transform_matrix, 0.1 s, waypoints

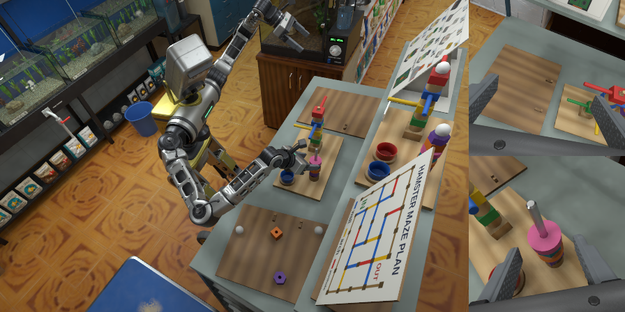R 549 -85 155, 50 58 -64, 76 -65 1, 62. L 434 319 407, 77 0 -64, 1 -100 0, 110. Base. Camera 647 -769 1010, -34 57 -75, 92 35 -16
right matrix: 0.411 0.762 0.500 0.549 0.495 -0.647 0.580 -0.085 0.765 0.009 -0.643 0.155; gripper: 0.062
left matrix: 0.641 0.007 0.768 0.434 0.008 -1.000 0.003 0.319 0.768 0.004 -0.641 0.407; gripper: 0.110
base: 0.000 0.000 0.000

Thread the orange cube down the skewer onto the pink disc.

right matrix: 0.415 0.756 0.507 0.539 0.483 -0.655 0.581 -0.108 0.771 0.004 -0.637 0.158
left matrix: 0.644 -0.005 0.765 0.434 -0.002 -1.000 -0.005 0.319 0.765 0.002 -0.644 0.407
base: 0.000 0.000 -0.001
